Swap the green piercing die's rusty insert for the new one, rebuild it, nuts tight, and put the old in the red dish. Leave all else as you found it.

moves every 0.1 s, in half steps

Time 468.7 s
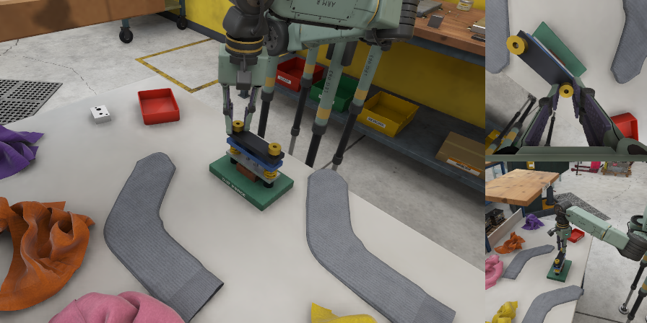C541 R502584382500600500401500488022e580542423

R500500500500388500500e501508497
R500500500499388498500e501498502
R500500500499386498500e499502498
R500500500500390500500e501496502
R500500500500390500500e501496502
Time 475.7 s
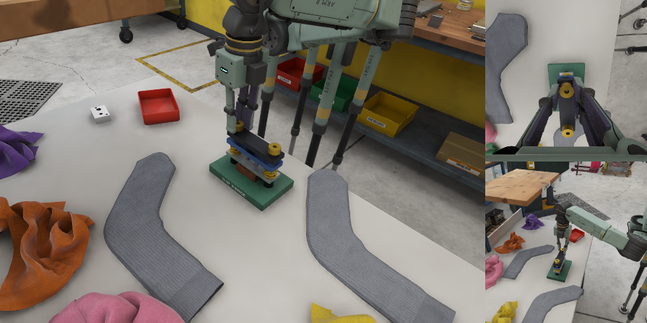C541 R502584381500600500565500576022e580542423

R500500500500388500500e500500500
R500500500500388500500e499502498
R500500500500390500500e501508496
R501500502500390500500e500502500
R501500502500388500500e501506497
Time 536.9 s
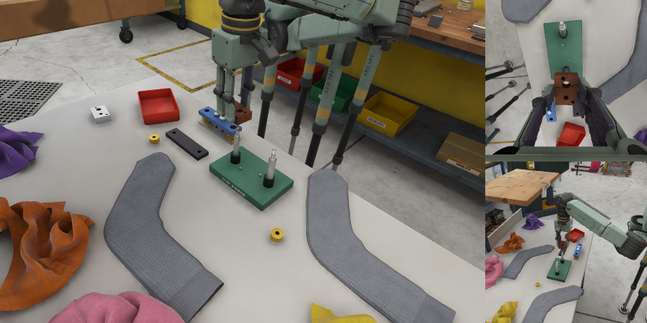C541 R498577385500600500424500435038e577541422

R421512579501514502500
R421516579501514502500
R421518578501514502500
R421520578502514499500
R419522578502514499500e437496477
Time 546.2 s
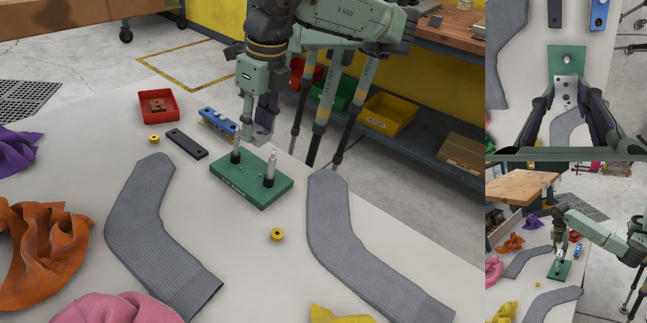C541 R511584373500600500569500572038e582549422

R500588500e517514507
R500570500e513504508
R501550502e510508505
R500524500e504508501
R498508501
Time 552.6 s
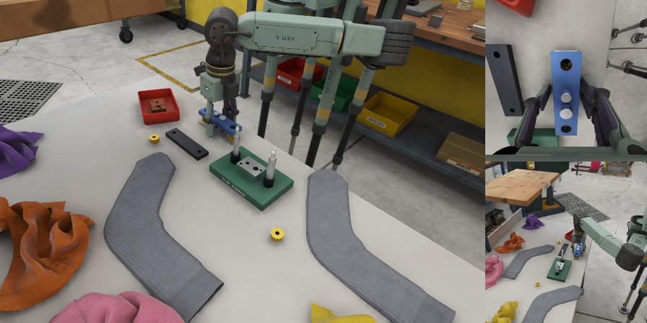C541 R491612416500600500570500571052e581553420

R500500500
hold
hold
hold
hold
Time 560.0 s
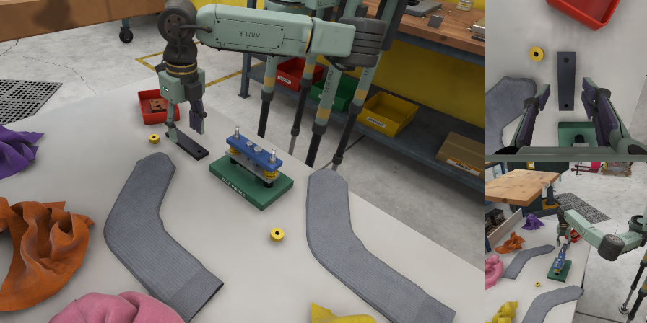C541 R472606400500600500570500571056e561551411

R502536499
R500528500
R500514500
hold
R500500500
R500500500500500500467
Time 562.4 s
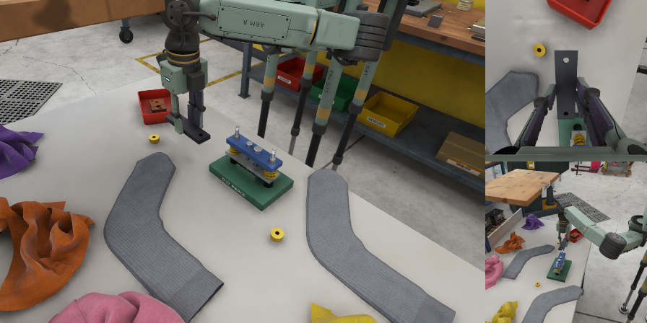C541 R473596399500600500570500571034e562548412

R531396479
R543404471
R551412464
R565428455
R576448449
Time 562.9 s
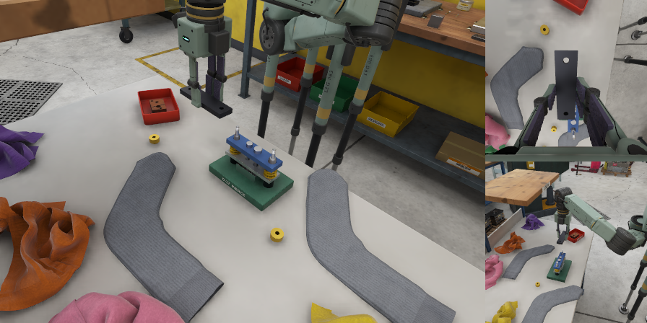C541 R487574389500600500570500571034e567541417

R584476444
R588496441
R586516441
R579528448
R557536462499498498500
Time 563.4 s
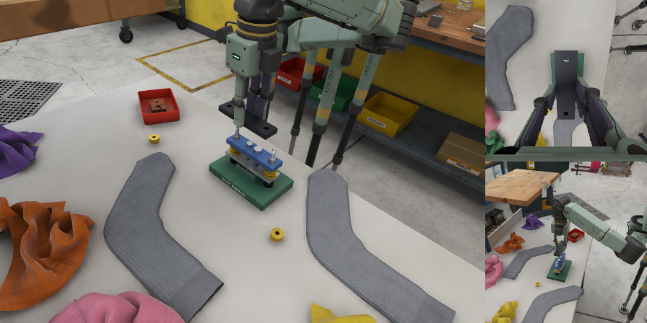C541 R508577375500600500570500571034e579545421

R536534475
R516520490
R506506498
hold
hold
R498500501
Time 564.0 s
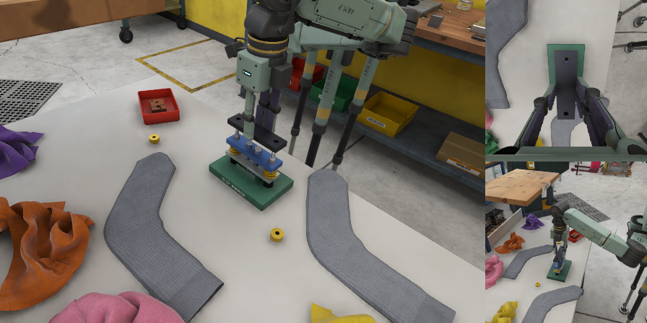C541 R511581373500600500570500572034e581548422

R498504501
R498506501
R500508500
R500508500
R500508500
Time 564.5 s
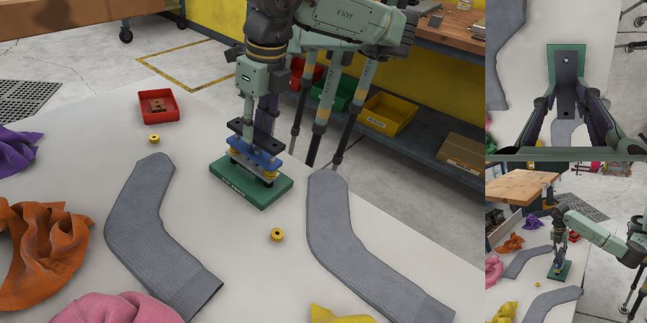C541 R511583373500600500570500572034e582549421

R500508500
R501508502
R501508502e503498503
R500508500e504490507
R500510500e503484509
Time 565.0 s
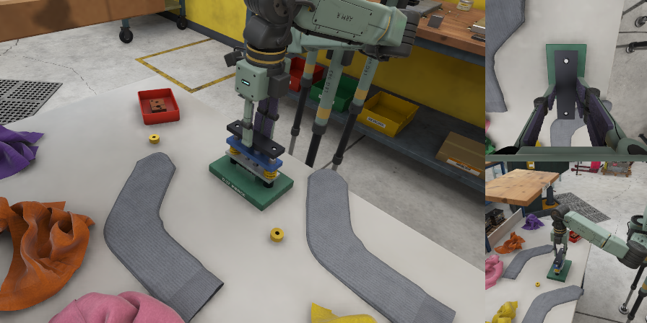C541 R511585373500600500570500572034e582549422

R500498500e499506498
Re498512494
hold
hold
hold
hold
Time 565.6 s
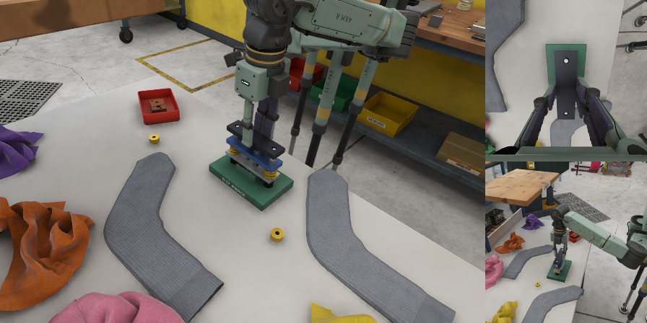C541 R511585373500600500570500572034e582550422

hold
R502496499
R502498499
R502502499e501494504
R500508500e502488506
R500508500e503484508
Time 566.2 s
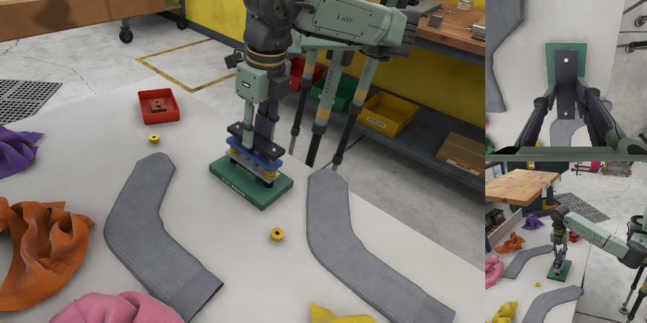C541 R511586373500600500569500572034e583549422

R500508500e503486508
R500508500e501494504
R500506500e503500501
R500502500e500500500
hold
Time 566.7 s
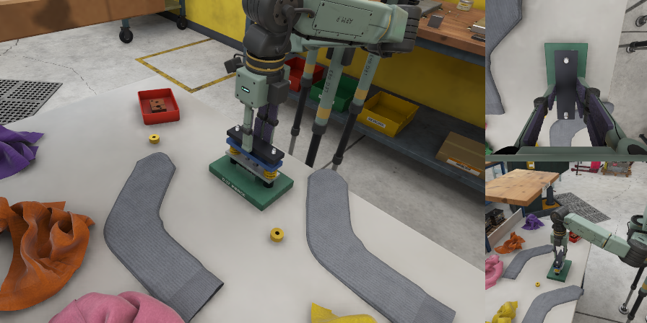C541 R511588373500600500570500572034e583547423

R500498500
hold
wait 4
R500500500500500500512
hold
hold
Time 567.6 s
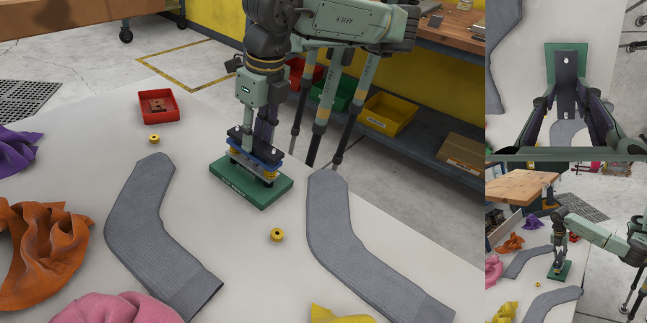C541 R511588373500600500570500572039e583547423

hold
R500498500
R500480500
R500458500500498500500
R502450489500474500500
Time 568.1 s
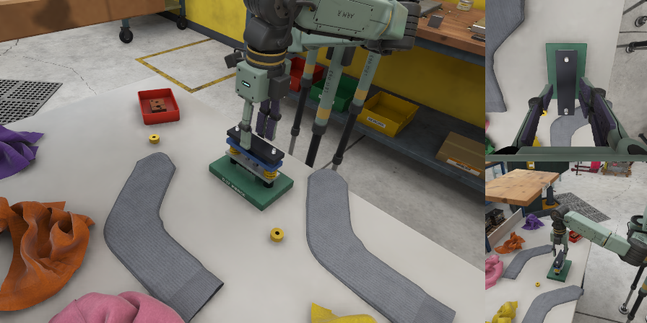C541 R511584373500600500569500572046e582545423

R508454474500444500500
R515468451500416500500e477478493
R519480437500400500500e472490486
R522494423500390500500e468500479
R524506420500386500500e466502480
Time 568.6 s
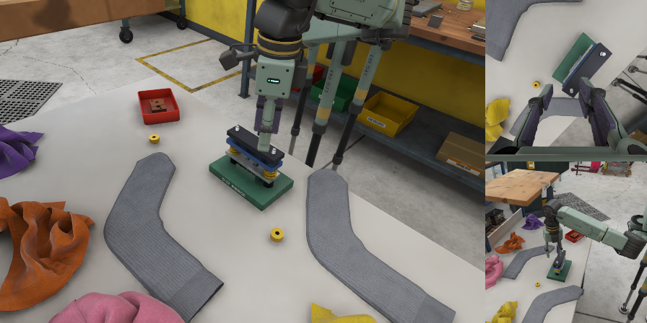C541 R515576360500600501503499600046e575541421

R524522420498388501500
R522536421497388499500
R520552428499388498500
R519564437499388498500
R518576447497386499500
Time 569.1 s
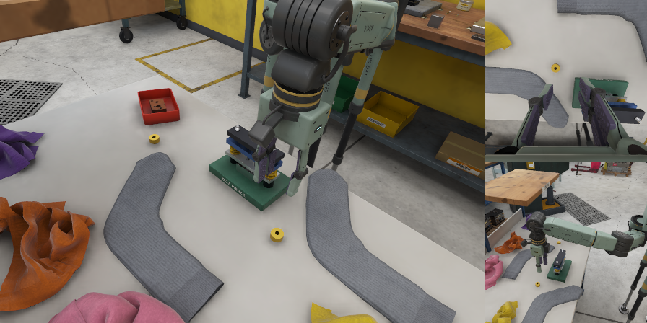C541 R520586341500600501417499556046e567544415

R513580458497392499500
R507576472497410499500
R503564484498434501500
R503538495498464501500
R502516499
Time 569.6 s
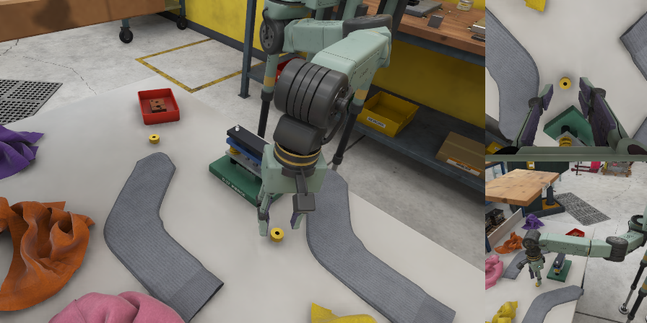C541 R522603334500600500400500490046e566550413

hold
R498500501500500500500
hold
R500500500
R502510499
R503522501
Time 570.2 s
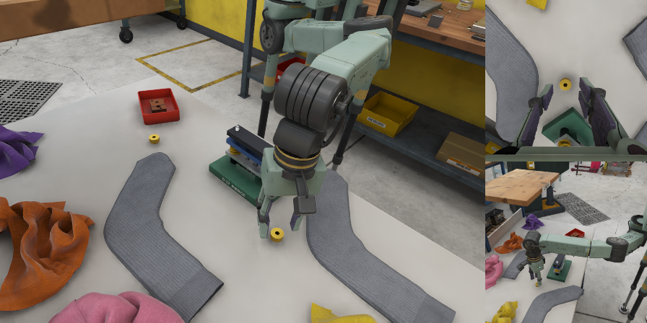C541 R522604334500600500401500490046e566551413

R503532501
R501534502
R501528502
R501520502
R502510499
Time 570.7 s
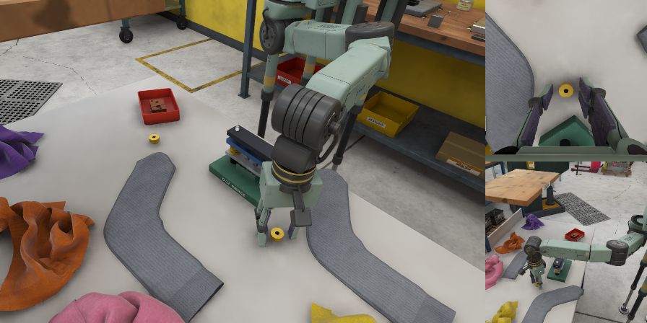C541 R522611335500600500401500490046e568554413

hold
hold
R500498500500500500472
hold
hold
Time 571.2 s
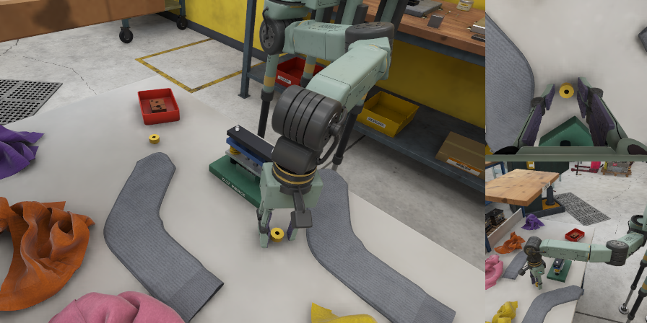C541 R522611335500600500401500490037e568554412

hold
hold
hold
hold
hold
R498478501500492500500
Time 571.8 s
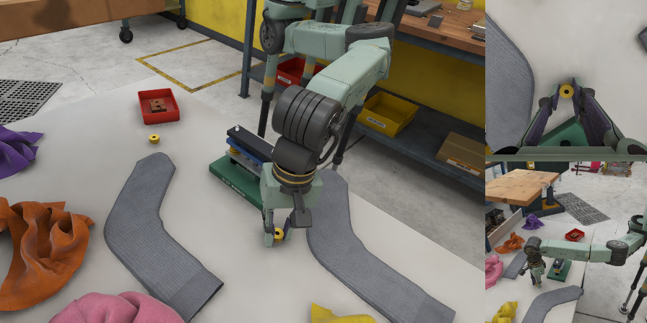C541 R522611335500600500401500490023e568554412

R499452503500480500500
R498420511500446500500
R499402523500414500500
R498394537500396500500
R494398551500392500500e513452527
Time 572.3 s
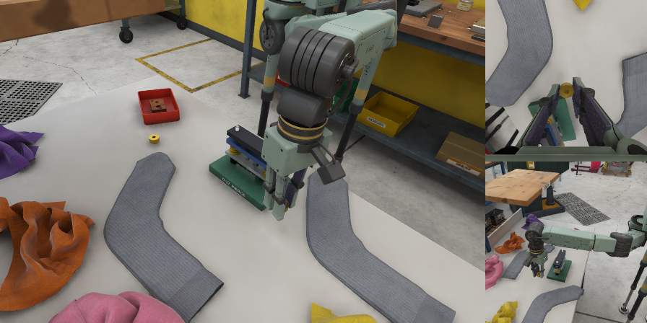C541 R522591339500600499421499439023e568542417

R490416565502392499500e528488520
R493430574502388499500e540504518
R494458582503388501500e545504521
R492484583503392501500e549508526
R492510570503404501500e542508524
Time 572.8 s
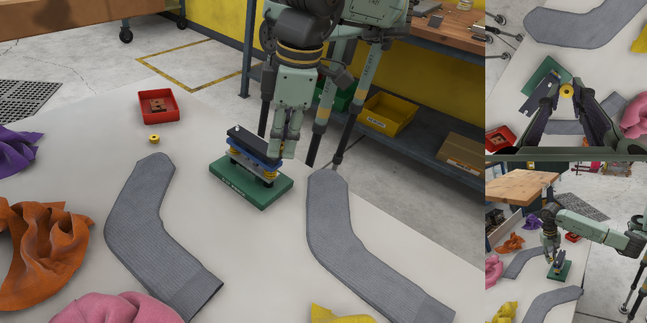C541 R520577358500600499504499400022e578540423

R494524551503420501500e533512516
R498522526503450501500e517510507
R499510509502478499500e506508500
Re499502498
R500500500500500500500
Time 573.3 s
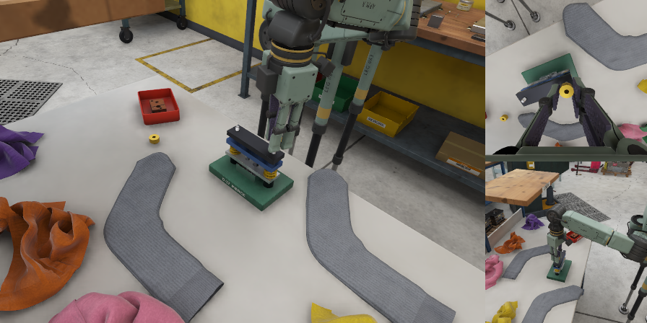C541 R519580365500600500541500409022e582542425

R500502500
R500506500500498500500
R497510499500496500500
R497514499500494500500
R500514500
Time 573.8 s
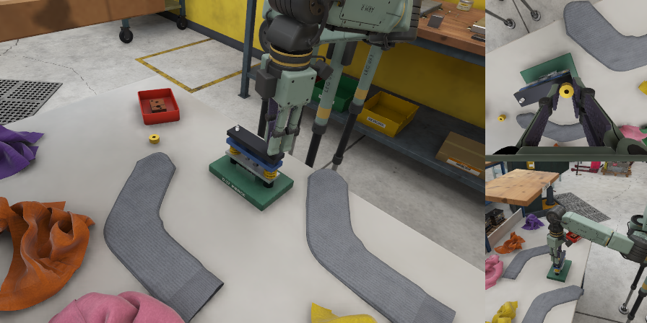C541 R519582364500600500544500410022e583542425

R500514500500494500500
R500512500
R500508500500496500500
hold
hold
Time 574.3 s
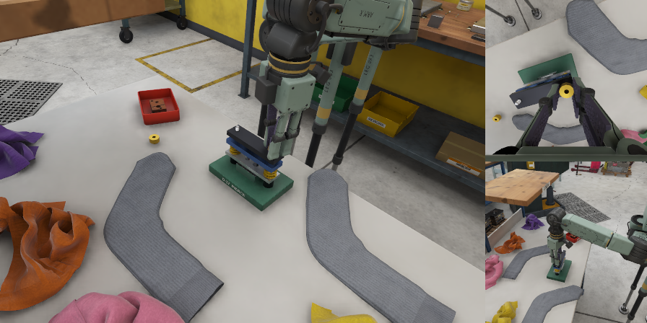C541 R519584365500600500547500412023e583543425

R500502500500544500500
R500502500500590500500
R500502500500612500500
R500502500501612502500
R499502498501614502500e501514496
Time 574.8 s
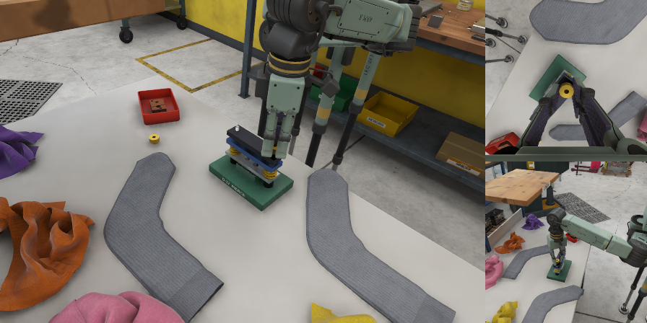C541 R519584365500600500479500402022e584547423

R499502498500612500500e500502500
R499502498500614500500
R499502498500614500500e500500500
R499502498500612500500e501496502
R499502498500614500500
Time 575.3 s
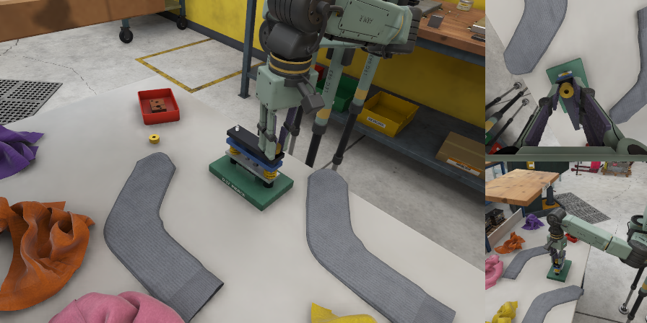C541 R520584365500600500407500464022e584548423

R497502499500614500500e499502498
R497502499500612500500e498494501
R497502499500614500500
R497502499500616500500e497500499
R497502499500612500500e498496501
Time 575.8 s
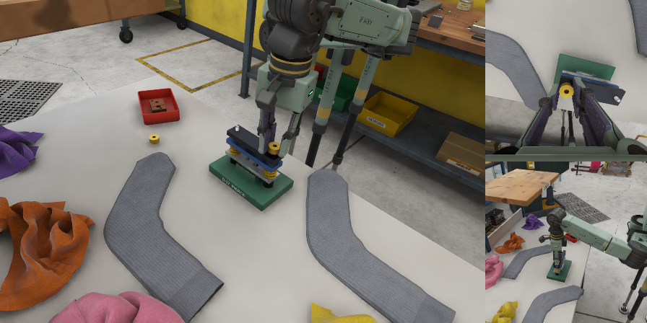C541 R520584364500600500420500560022e584548423

R497502499500612500500
R497502499500614500500e497500497
R496502499500614500500e498494501
R496502499500616500500
R496502499500616500500e499510496
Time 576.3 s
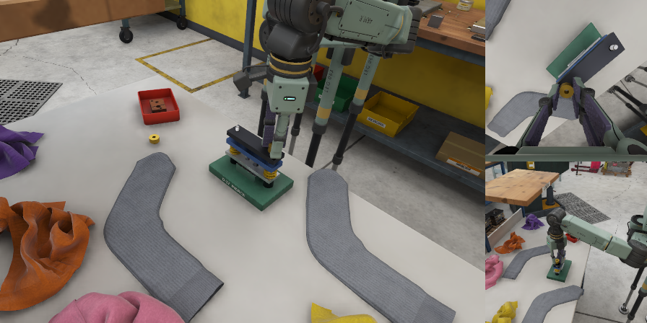C541 R520584364500600500507500600022e583548423

R496502499500612500500e498496501
R496502501500614500500
R496502501500614500500e499504498
R498502501500614500500e498494501
R498502501500614500500
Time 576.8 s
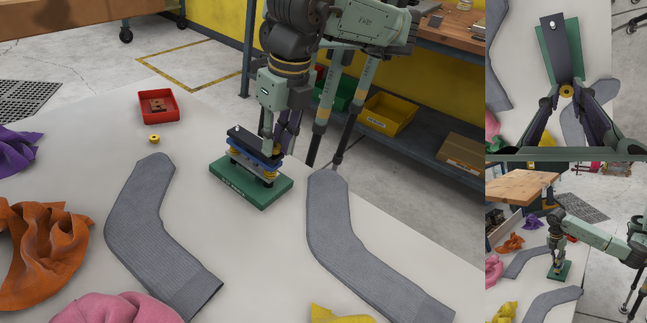C541 R519584364500600500588500548022e583548423

R498502501500612500500e499504496
R498502501502614499500e498494501
R498502501500610500500
R498502501500584500500
R498502501500556500500
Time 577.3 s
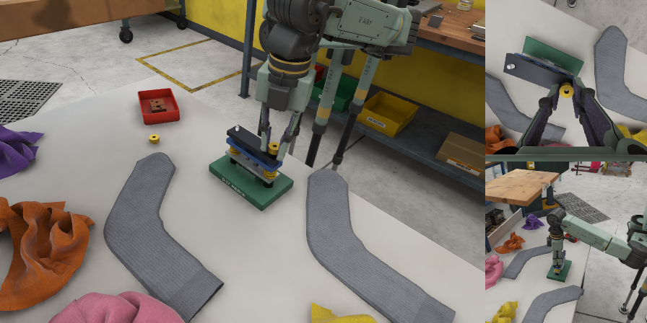C541 R519584364500600500591500459022e584549423

R498500501500542500500
R498500501500538500500
R498500501500538500500
R498500501500534500500
R500500500500522500500
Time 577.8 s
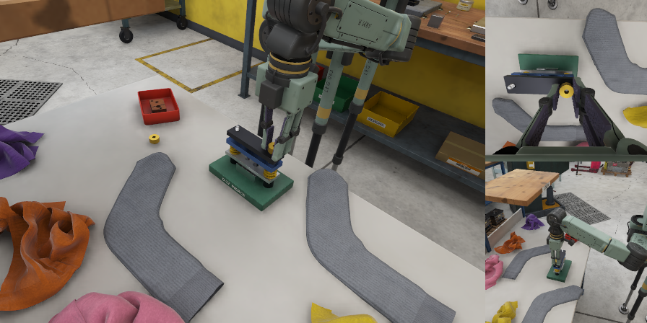C541 R519584364500600500572500431022e584551422

hold
hold
R498502501500500500510
R498502501500500500509
hold
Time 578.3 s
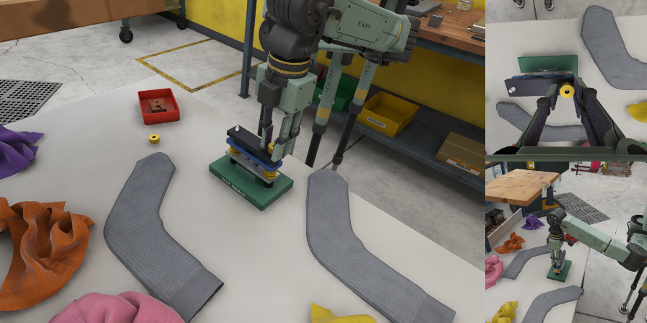C541 R519584365500600500569500428031e583552422

hold
R502500499500492500500
R502500499500456500500
R499498498500416500500e499476509
R499498498500392500500
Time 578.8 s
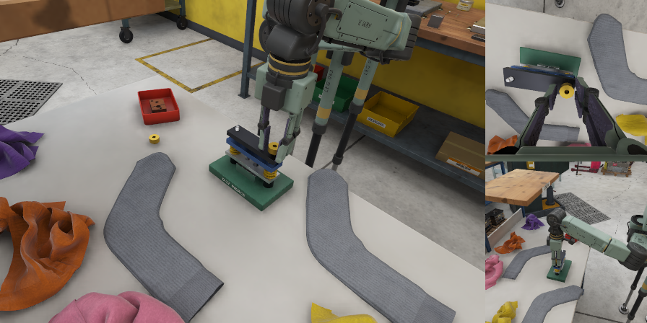C541 R519585364500600500588500452032e584550422

R500498500500388500500
R500500500500386500500
R500500500500386500500
R502500499500390500500
R502500499500388500500e500486506
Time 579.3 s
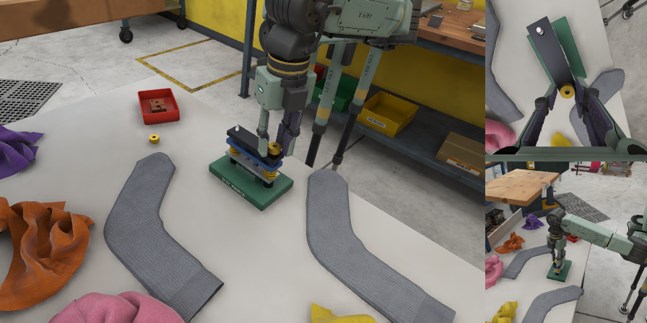C541 R519584364500600500588500547032e583543425

R500500500500388500500e501496502
R500500500500386500500
R500500500500386500500e500502500
R502500499500384500500
R499502498500388500500e501508497
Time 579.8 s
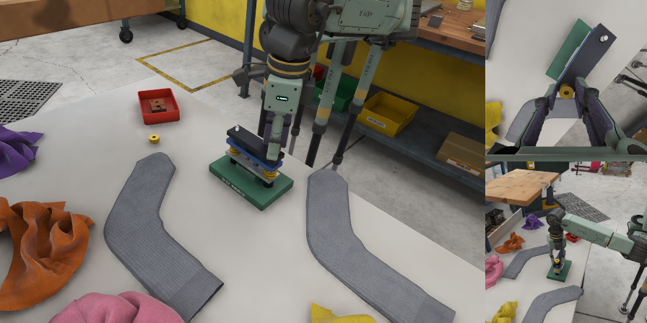C541 R519585364500600500509500600032e583542425

R502500499500388500500e502506499
R500500500500390500500
R502498499500388500500e503502501
R500498500500386500500e502504499
R500502500500386500500e503500501
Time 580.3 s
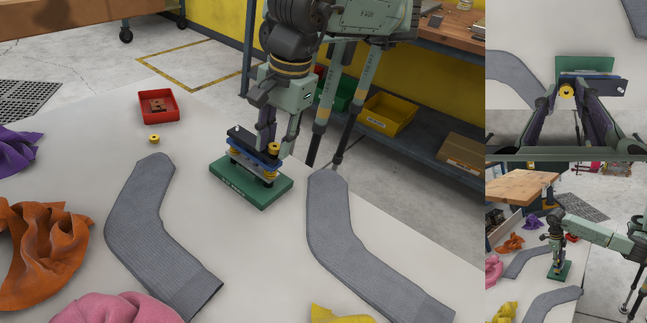C541 R519584364500600500420500561032e583543425

R501500502499390498500e502502499
R501500502500386500500
R498500501500386500500e500502500
R500500500500386500500e500502500
R498500501500388500500
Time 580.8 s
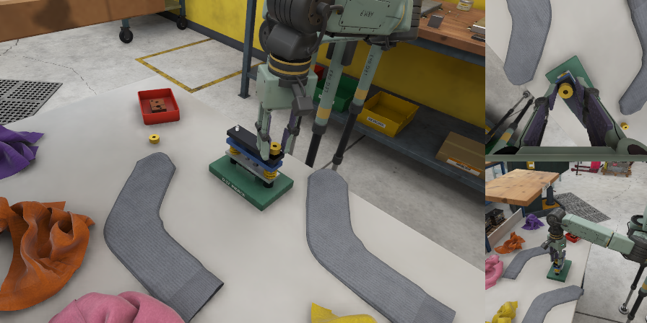C541 R519584364500600500406500466032e583542425

R500500500500388500500e502504499
R500500500500386500500
R500502500500386500500e501508496
R500498500500386500500e499504498
R498500501500386500500
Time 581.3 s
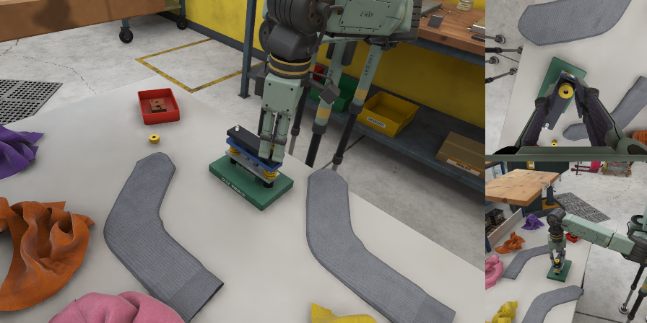C541 R519584364500600500476500403032e583543425

R500500500500386500500e499492503
R500500500500394500500e499500498
R500500500500432500500
R500500500500472500500
hold
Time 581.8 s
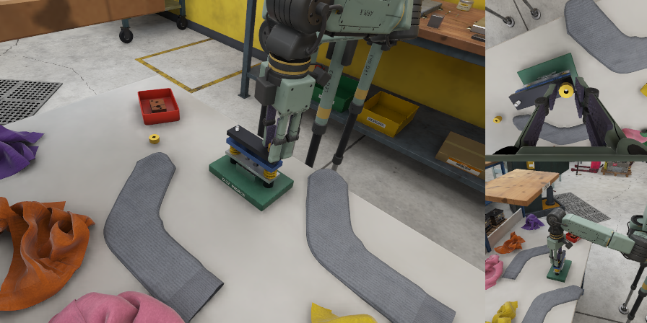C541 R519584364500600500546500411032e583542426

R500500500
R498500501500502500486
hold
R500500500
hold
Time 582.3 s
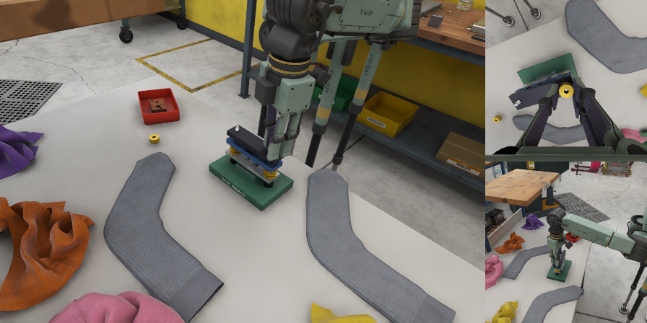C541 R519584364500600500545500411023e583542426

hold
hold
R500500500500508500500
R500500500500544500500
R500500500500584500500e502528487
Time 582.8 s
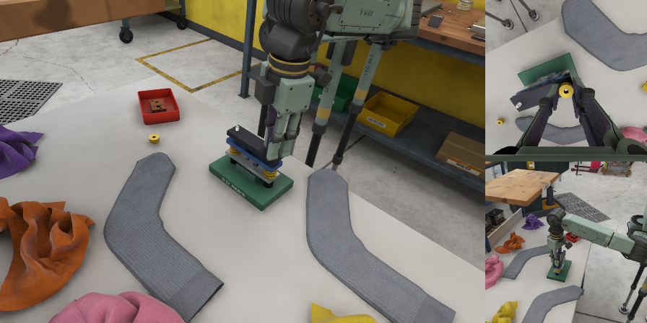C541 R519584364500600500535500406022e583542425

R500500500500608500500
R500500500500610500500
R500500500500612500500
R502500499500614500500e499502498
R501500497500612500500
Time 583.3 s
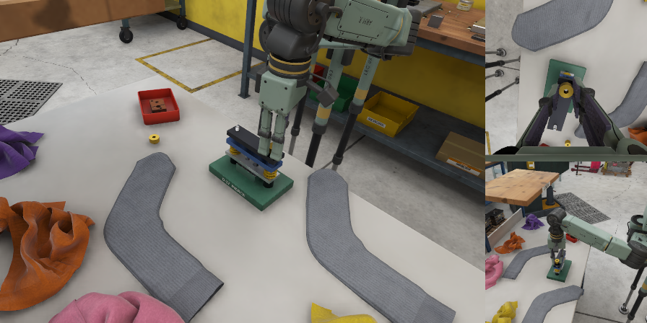C541 R519584365500600500442500419022e584548423

R501500497500612500500
R501500497500612500500e498494501
R501500497500614500500
R501500496500612500500
R499500496500606500500e497502499
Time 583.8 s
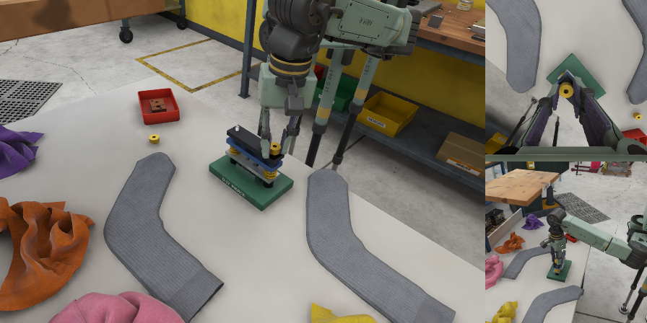C541 R520584365500600500400500504022e584549423

R499500496500584500500e497484505
R499500496500558500500
R499500496498540501500
R499500496498536501500
R499500496498536501500
